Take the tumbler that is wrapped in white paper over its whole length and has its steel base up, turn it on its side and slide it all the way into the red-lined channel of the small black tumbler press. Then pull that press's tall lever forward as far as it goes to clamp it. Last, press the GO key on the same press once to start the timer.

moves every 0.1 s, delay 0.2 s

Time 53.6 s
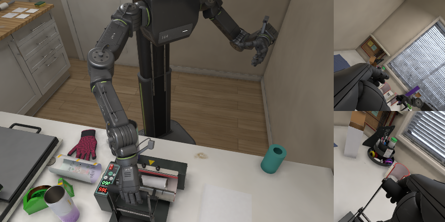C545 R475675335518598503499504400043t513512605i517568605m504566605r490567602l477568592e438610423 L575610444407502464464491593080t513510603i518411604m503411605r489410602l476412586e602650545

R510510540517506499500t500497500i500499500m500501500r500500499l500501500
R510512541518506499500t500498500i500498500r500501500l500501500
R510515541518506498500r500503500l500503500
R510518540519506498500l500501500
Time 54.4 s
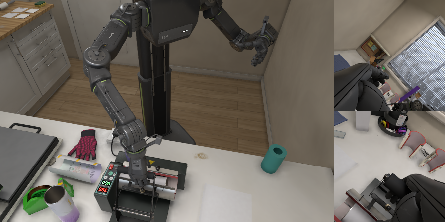C545 R480684357523590536488539409040t513513604i518566605m504565605r490566602l477569592e434609424 L575610444407502464464491593080t513510603i518411604m503411605r489410602l476412586e602650545

R507524527514507497500i499500499l500499500
R505518519511505497500l500499500
R503511512507503498500
hold
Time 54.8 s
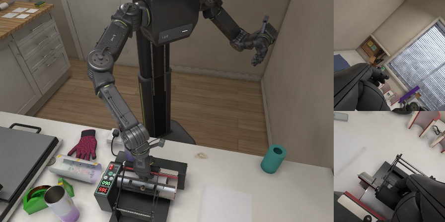C545 R483692367528582550483555418039t513513604i518565605m504565605r490566602l477568592e436613424 L575610445407502464464492593080t513510603i518411604m503411605r489410602l476412586e602650545

hold
hold
hold
hold
hold
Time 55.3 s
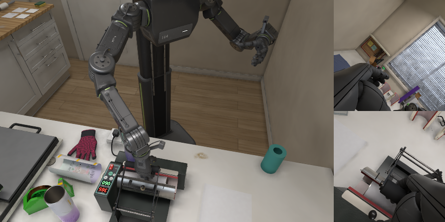C545 R484694369531579553482559421040t513513604i517565605m504565605r490566602l477568592e437615425 L575610444407502464464492593080t513510603i518411604m503411605r489410602l476412586e602650545

hold
R500499501
hold
R500500501
hold
hold
R500499501
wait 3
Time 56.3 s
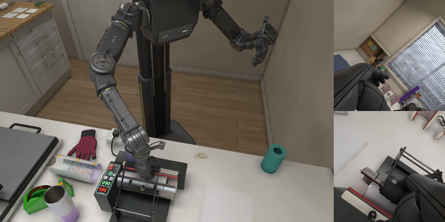C545 R484694369530579553482559421040t513513604i517565605m504565605r490566602l477568592e437615425 L575610444407502464464491593080t513510603i518411604m503411605r489410602l476412586e602650545

hold
R500500502501501500500
R500502504502501500500
R500503505503501499500
R501504505503501499500
R501504505
R501504505502501500500
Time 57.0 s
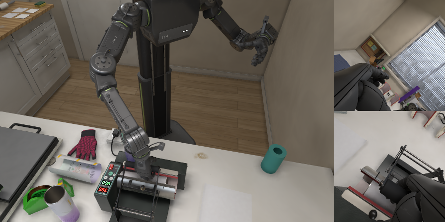C545 R484695370531578554482561423040t513513604i517565605m504565605r490566602l477568592e438615425 L575610444407502464464491593080t513510603i518411604m503411605r489410602l476412586e602650545

R501505505
R501507507
R500498502500500500500
hold
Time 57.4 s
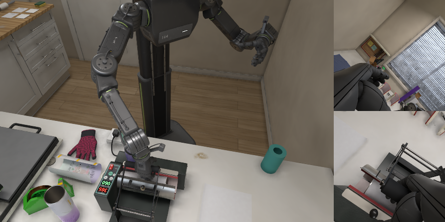C545 R484696370531577556481563424040t513513604i517565605m504565605r490566602l476568592e439616424 L575610444407502464464491593080t513510603i518411604m503411605r489410602l476412586e602650545

R500496502500501499500
R501499503
hold
hold
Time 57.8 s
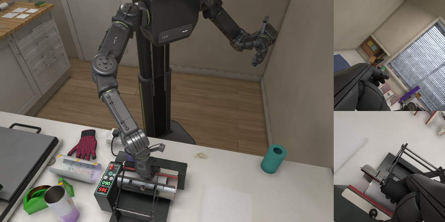C545 R484695370531577556482563424040t513513604i517565605m504565605r490566602l476568592e439616424 L575610444407502464464491593080t513510603i518411604m503411605r489410602l476412586e602650545

R500495500t500497500i500503500m500503500r500503500l500502500
R499490496l500503500
R497481491t500495500i500505500m500505500r500505500l501503500
R496475485t500498500i500502500m500502500r500502500l501502500
R495470482t500496500i500503500m500503500r500503500l501502500
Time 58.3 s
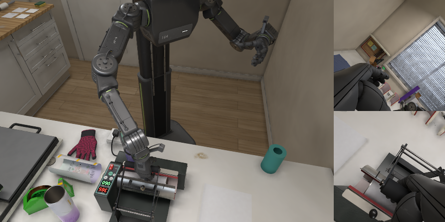C545 R484694369531576557482563425043t512512604i517567605m504567605r490568602l476569592e440616424 L575610444407502464464491593080t513510603i518411604m503411605r489410602l476412586e602650545

R495470480
R496473483t500498500l500502500
R496478487
R498486493
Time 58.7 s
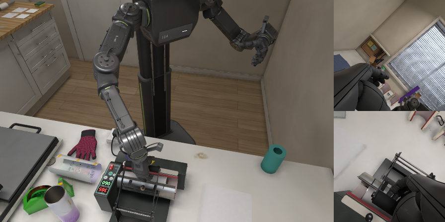C545 R482686364532576556481563425050t512508604i517571605m503571605r489571602l477572592e442614423 L575610444407502464464492593080t513510603i518411604m503411605r489410602l476412586e602650545

hold
hold
hold
hold
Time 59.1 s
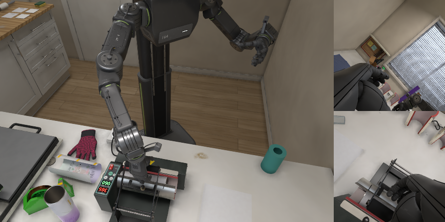C545 R481681360532576556481563425052t512507604i517571605m503571605r489572602l477574592e445612422 L575610444407502464464491593080t513510603i518411604m503411605r489410602l476412586e602650545

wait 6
Rt504502501i500503500m500501500
Rt525514500i501514498m500508501r500504500l500501500
Rt543535489i503531491m500524501r499513500l498506498
Rt543554474i504539483m500543492r498530494l494517492
Rt520562462i504532482m500544484r496543482l491523486
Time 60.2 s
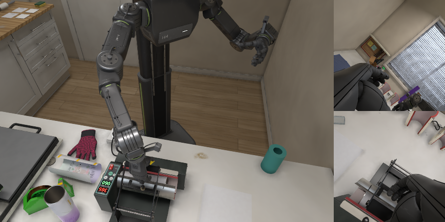C545 R481681360532577556481563425052t519510605i518575605m503573605r489572602l477574592e446612422 L575610444407502464464491593080t513510603i518411604m503411605r489410602l476412586e602650545

Rt494551465m500533481r497535481l492521484
Rt486531479i501508493
Rt490512493i499500500m500505495
Rt496496504i495482514m500482512r500494505l499501499
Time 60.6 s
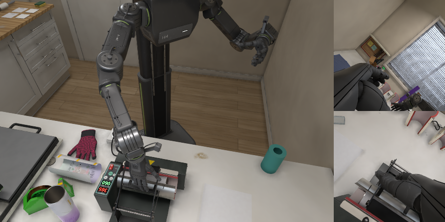C545 R481681360532577556481563425032t560573571i522615587m503621593r486614589l469596580e446612422 L575610444407502464464491593080t513510603i518411604m503411605r489410602l476412586e602650545

Rt494482511i492453523m500442516r501461518l501485510
Rt485470510i494432518m501416489r504425503l508449510
Rt475462502i497440506m502430466r506424471l513434486
Rt475467495i500464498m502464462r505452456l511450468
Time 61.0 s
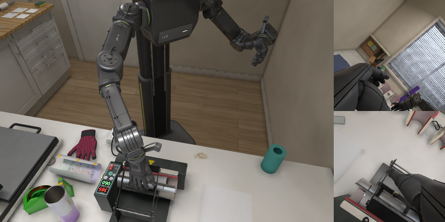C545 R481681360532577556481563425011t548580569i517600599m503606601r486609592l467598576e446612422 L575610444407502464464491593080t513510603i518411604m503411605r489410602l476412586e602650545

Rt483479494i501487497m501492480l508479466
Rt490489497i500497499m500498493r500498487
Rt495498497m500500495r500500496
Rt498499498r500500498
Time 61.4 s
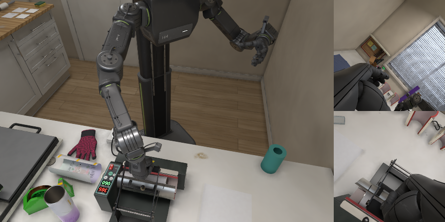C545 R481681360532577556481563425000t523541571i514542605m505537567r491534560l480533556e446612422 L575610444407502464464491593080t513510603i518411604m503411605r489410602l476412586e602650545

Rt499500498
Rl500500499
hold
hold
hold
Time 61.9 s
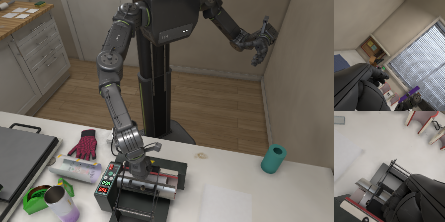C545 R481681360532577556481563425000t518537568i515539604m505537562r491534555l481533550e446612422 L575610444407502464464491593080t513510603i518411604m503411605r489410602l476412586e602650545

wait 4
R494494501499499500500
R487488501497496500500
R478482500495492500500
R469479500493489499500
R462478501490485499500
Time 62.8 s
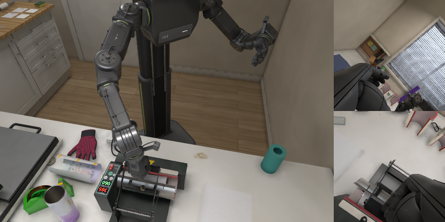C545 R479679360531577555483562423000t518537568i515539604m505537562r491534555l481532550e444612422 L575610444407502464464491593080t513510603i518411604m503411605r489410602l476412586e602650545

R457479501489482500500
R454480502487480500500e459486512
R452482503487479500500
R452483503486478500500
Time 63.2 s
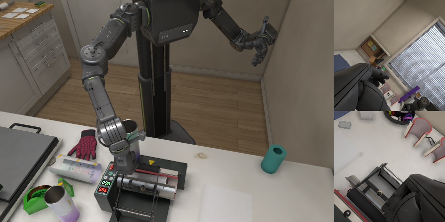C545 R467673359522583551496553416000t518537568i515539604m505537562r491534555l481532550e432608425 L575610444407502464464492593080t513510603i518411604m503411605r489410602l476412586e602650545

R452484504486478500500
R453484504486478500500
R454487504487478500500
R460496507487478500500
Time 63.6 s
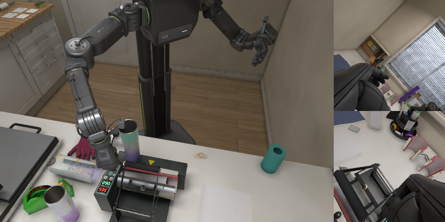C545 R452668359511590542517540410000t518537568i515539604m505537562r491534555l481532550e419604430 L575610444407502464464492593080t513510603i518411604m503411605r489410602l476412586e602650545

R467508510487478500500
R477526515486479500500
R487541519486479500500
R495554523486479500500
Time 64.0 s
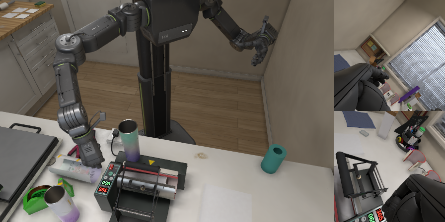C545 R439668361502595530539527412000t518537568i515539604m505537562r491534555l481532550e409603437 L575610444407502464464491593080t513510603i518411604m503411605r489410602l476412586e602650545

R500561525486479500500
R502562524487481500500
R502559522489484500500
R502550517491488500500
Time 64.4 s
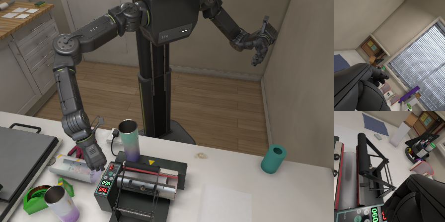C545 R437685366497599516559514420000t518537568i515539604m505537562r491534555l481532550e404606441 L575610444407502464464491593080t513510603i518411604m503411605r489410602l476412586e602650545

R501540513494491501500
R500528508
R500518505
R500509502499499500500
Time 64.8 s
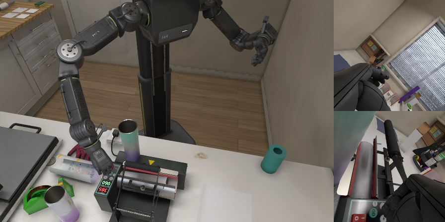C545 R437701371496600506569507428000t518537568i515539604m505537562r491534555l481532550e405612442 L575610444407502464464491593080t513510603i518411604m503411605r489410602l476412586e602650545

R500504502
hold
hold
hold
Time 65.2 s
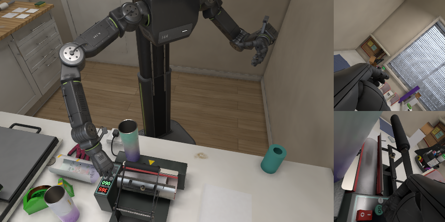C545 R437705372495600505570507429000t518537568i515539604m505537562r491534555l481532550e406614442 L575610444407502464464491593080t513510603i518411604m503411605r489410602l476412586e602650545

hold
hold
R501498501
hold
R501498501
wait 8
R501500501
R501502501
R501503502
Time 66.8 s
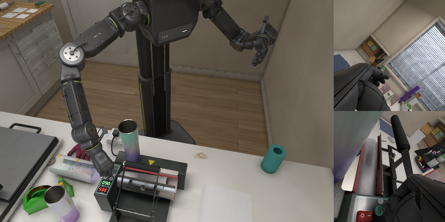C545 R438704372495600505570507429000t518537568i515539604m505537562r491534555l481532550e406614442 L575610444407502464464491593080t513510603i518411604m503411605r489410602l476412586e602650545

R500504502
R500504501
R500504501e505501496
R500504501
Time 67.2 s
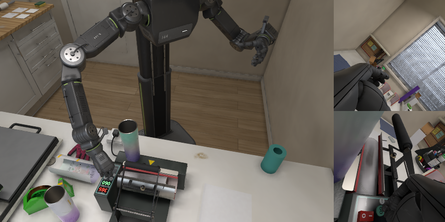C545 R438706372495600505570507429000t518537568i515539604m505537562r491534555l481532550e406615441 L575610444407502464464491593080t513510603i518411604m503411605r489410602l476412586e602650545

R500503501
R500503502
R500503502
R500504502
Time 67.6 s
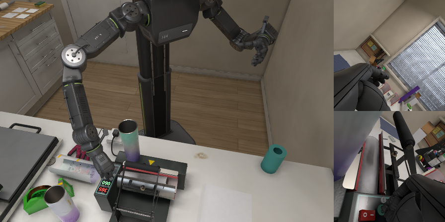C545 R438707371495600505570507429000t518537568i515539604m505537562r491534555l481532550e408615441 L575610444407502464464491593080t513510603i518411604m503411605r489410602l476412586e602650545

R500505501
R500505501i500502501
R500499501
hold
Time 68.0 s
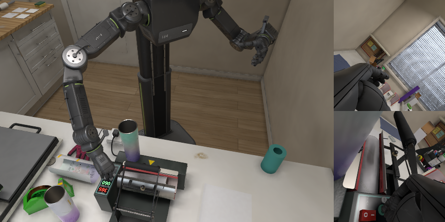C545 R438708371496600505570506429000t518537567i515538604m505537562r491534555l481532550e408616440 L575610445407502464464492593080t513510603i518411604m503411605r489410602l476412586e601650545

Ri499504501
hold
Ri499503501
Ri499504502
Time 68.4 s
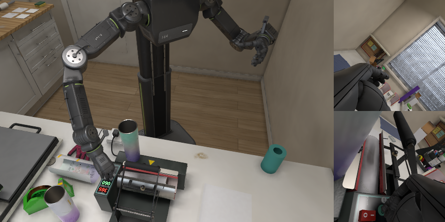C545 R438708371496600505570507429000t518537567i515539604m505537562r491534555l481532550e408616440 L575610444407502464464491593080t513510603i518411604m503411605r489410602l476412586e601650545

R500498502
R500494502i499503501
R500487502
R500478501
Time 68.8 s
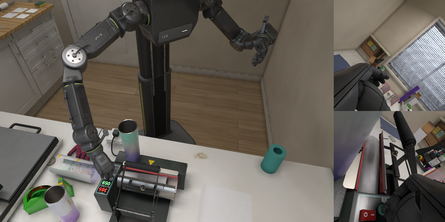C545 R438707372495600505570507429000t518537567i514540605m505537562r491534555l481532550e408616441 L575610444407502464464492593080t513510603i518411604m503411605r489410602l476412586e602650545

R500469501i500499500
R499461500
R498455499
R497451498
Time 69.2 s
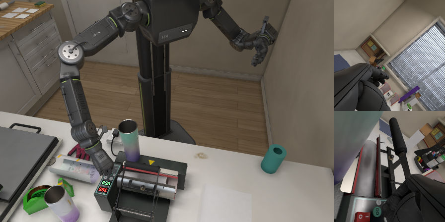C545 R438701371495600505570507429000t518537567i514542605m505537562r491534555l481532550e405612442 L575610444407502464464491593080t513510603i518411604m503411605r489410602l476412586e602650545

R497449497
R497449497
R497453497
R497460498
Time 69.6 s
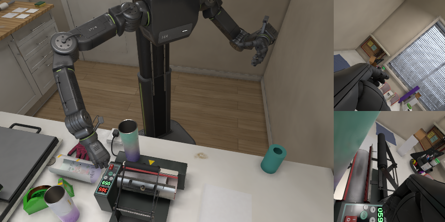C545 R437686370495600505570507429000t518537567i514541605m505537562r491534555l481532550e401606445 L575610444407502464464491593080t513510603i518411604m503411605r489410602l476412586e601650545

R498471499
R499482500
hold
R500496501
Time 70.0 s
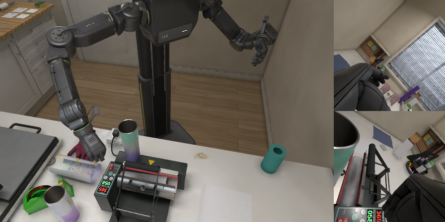C545 R436674369495600505570507429000t518537567i514541605m505537562r491534555l481532550e398602448 L575610444407502464464492593080t513510603i518411604m503411605r489410602l476412586e601650545

hold
hold
hold
hold
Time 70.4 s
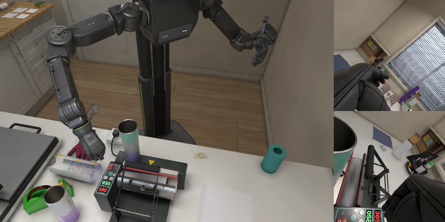C545 R436673369495600505570507429000t518537567i514541605m505537562r491534555l481532550e397601448 L575610444407502464464491593080t513510603i518411604m503411605r489410602l476412586e602650545

Rt500500506i499506502m500500503r500500501
Rt498494523i499521504m499501516r500499510l501499503
Rt496475535i500536502m498517534r499508532l501500520
Rt496459530i503540498m498545538r498531545l498518538
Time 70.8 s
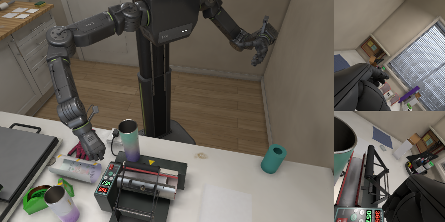C545 R436673369495600505570507429000t518537570i514544606m505536564r491534556l481532550e397601448 L575610444407502464464491593080t513510603i518411604m503411605r489410602l476412586e602650545

Rt497458515i502526497m499545527r498554536l493546536
Rt499475503i504516496m500533510r499549516l494554517
Rt499488499m500516500l497538500
Rt500495499m500510500r500511498l501516495
